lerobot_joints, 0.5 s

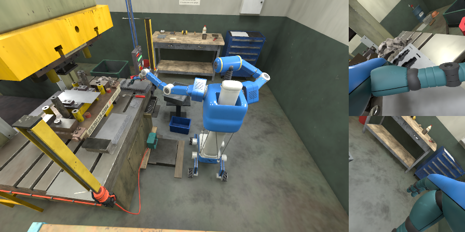R joints 72 59 -41 115 65 -98 62, 562 -143 515, 0 0 -100, 100 0 0, 96, tips 15 -12 123, 21 106 124, 4 106 125. L joints 30 65 50 45 -7 -71 21, 364 916 409, 1 15 -99, -10 -98 -15, 96, tips 108 16 67, 20 -104 125, 4 -107 125. Torso joints 483. Base. Camera -1070 326 1336, 71 7 -70, 11 -99 0
{"right_j1.pos": 72.2, "right_j2.pos": 59.4, "right_j3.pos": -40.9, "right_j4.pos": 115.0, "right_j5.pos": 64.8, "right_j6.pos": -97.6, "right_j7.pos": 62.1, "right_grip.pos": 100, "right_thumb_x.pos": 15.0, "right_thumb_y.pos": -12.0, "right_thumb_z.pos": 123.1, "right_index_x.pos": 21.2, "right_index_y.pos": 105.6, "right_index_z.pos": 124.3, "right_middle_x.pos": 4.0, "right_middle_y.pos": 106.3, "right_middle_z.pos": 125.3, "left_j1.pos": 29.7, "left_j2.pos": 64.8, "left_j3.pos": 50.5, "left_j4.pos": 44.8, "left_j5.pos": -7.0, "left_j6.pos": -71.3, "left_j7.pos": 21.5, "left_grip.pos": 100, "left_thumb_x.pos": 108.1, "left_thumb_y.pos": 16.2, "left_thumb_z.pos": 66.6, "left_index_x.pos": 20.3, "left_index_y.pos": -104.1, "left_index_z.pos": 124.7, "left_middle_x.pos": 4.0, "left_middle_y.pos": -106.7, "left_middle_z.pos": 124.6, "t1.pos": 483.0, "forward.pos": 0.0, "left.pos": 0.0, "turn_left.pos": 0.0}

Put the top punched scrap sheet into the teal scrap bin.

{"right_j1.pos": 72.4, "right_j2.pos": 59.1, "right_j3.pos": -41.1, "right_j4.pos": 114.7, "right_j5.pos": 64.7, "right_j6.pos": -97.8, "right_j7.pos": 62.1, "right_grip.pos": 100, "right_thumb_x.pos": 15.0, "right_thumb_y.pos": -12.0, "right_thumb_z.pos": 123.1, "right_index_x.pos": 21.2, "right_index_y.pos": 105.6, "right_index_z.pos": 124.3, "right_middle_x.pos": 4.0, "right_middle_y.pos": 106.3, "right_middle_z.pos": 125.3, "left_j1.pos": 28.6, "left_j2.pos": 63.6, "left_j3.pos": 50.9, "left_j4.pos": 46.8, "left_j5.pos": -6.8, "left_j6.pos": -73.0, "left_j7.pos": 21.6, "left_grip.pos": 100, "left_thumb_x.pos": 108.1, "left_thumb_y.pos": 16.2, "left_thumb_z.pos": 66.5, "left_index_x.pos": 23.3, "left_index_y.pos": -108.5, "left_index_z.pos": 123.3, "left_middle_x.pos": 5.0, "left_middle_y.pos": -105.4, "left_middle_z.pos": 126.8, "t1.pos": 482.7, "forward.pos": 0.1, "left.pos": 0.1, "turn_left.pos": 0.0}
